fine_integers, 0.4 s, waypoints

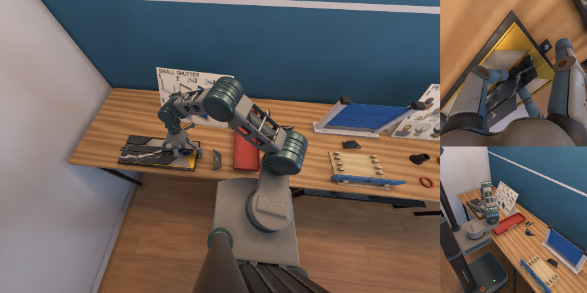R 326 413 804, -20 -1 -98, -98 1 20, 35, tips 0 -27 158, 107 0 151, 0 27 158, -106 0 151. Base. Head 6 63. Camera 3 169 1533, 45 4 -89, 10 -100 0
32587,41340,80353,21050,-21197,-2003,3513,0,-2738,15777,10653,0,15130,0,2675,15751,-10612,0,15140,0,0,0,975,10998

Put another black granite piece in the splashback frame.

32904,41211,79923,21060,-21196,-2004,1961,0,-2295,15632,10853,0,15030,0,2085,15524,-10812,0,15040,-8,1,-1,953,10988
